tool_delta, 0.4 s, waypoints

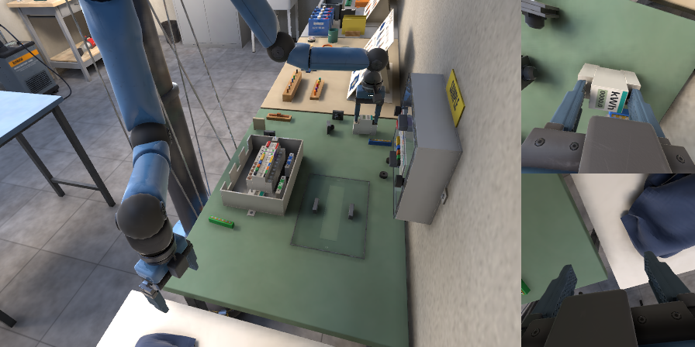R -230 606 339, 0 100 0, -45 0 -89, 94. L 342 672 1020, -1 100 1, 97 1 -23, 60. Base. Camera 738, -6 67 74, 100 8 0

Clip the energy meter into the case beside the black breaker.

R500500500 L500500502500500500472 B500500500
